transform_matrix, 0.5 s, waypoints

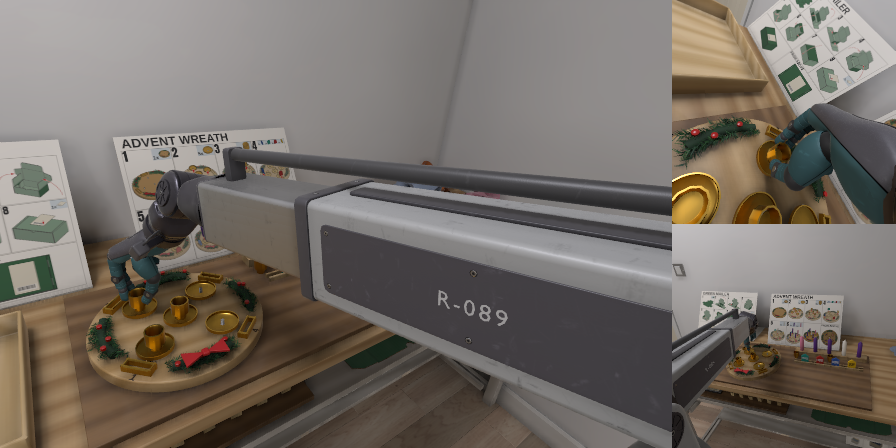R 740 241 71, 0 0 -100, 79 61 0, 22, tips 16 30 121, 24 66 123, 7 68 123, -8 29 72, -17 31 63. Base. Camera 126 279 493, 73 -53 -43, -54 -84 10
matrix: -0.611 0.791 -0.002 0.740 0.791 0.611 -0.004 0.241 -0.002 -0.004 -1.000 0.071; gripper: 0.022; thumb: 0.016 0.030 0.121; index: 0.024 0.066 0.123; middle: 0.007 0.068 0.123; ring: -0.008 0.029 0.072; little: -0.017 0.031 0.063
base: 0.000 0.000 0.000

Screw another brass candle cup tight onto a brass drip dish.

matrix: 0.332 0.943 0.001 0.740 0.943 -0.332 0.004 0.243 0.004 0.000 -1.000 0.071; gripper: 0.008; thumb: 0.017 0.039 0.118; index: 0.023 0.060 0.121; middle: 0.006 0.060 0.120; ring: -0.008 0.028 0.065; little: -0.016 0.031 0.057
